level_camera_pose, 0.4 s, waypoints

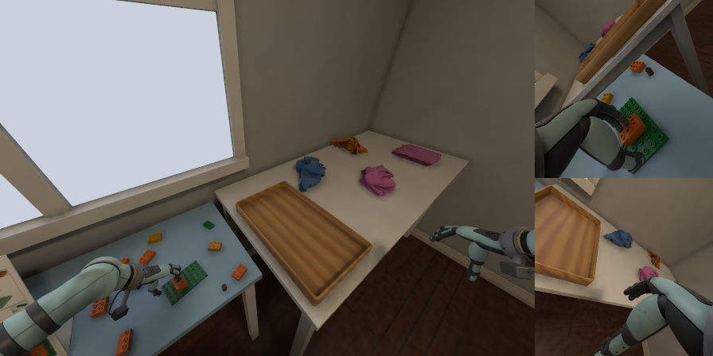R 435 391 237, 0 100 0, -2 0 100, 81, tips 13 -10 103, 18 89 104, 3 90 105. L -311 601 264, 0 100 -1, -67 0 -74, 44, tips 13 -11 105, 18 -67 106, 3 -67 106. Base. Head -1 28. Camera 649, 0 58 82, 100 0 0
R609598309500600500498500600081t500500500i500500500m500500500 L422650316500600499433500426044t500500500i500500500m500500500 B500500500 E500500

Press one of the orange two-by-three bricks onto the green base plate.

L422655316500600499433500426045t500501500
